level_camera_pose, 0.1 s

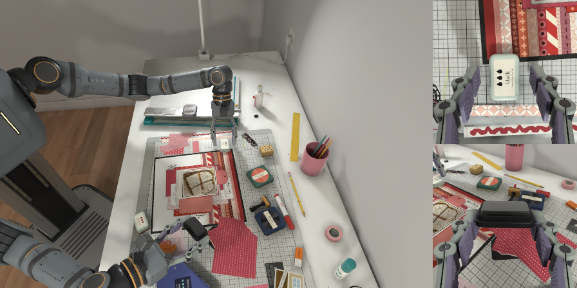R -79 610 255, 73 25 64, 66 0 -76, 57. L 0 709 637, 2 89 -45, -100 -1 -7, 57. Camera 743, -3 75 66, 100 4 0
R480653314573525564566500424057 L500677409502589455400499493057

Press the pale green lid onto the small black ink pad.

R480653314573524564566500424047 L500678409503589455400500493057
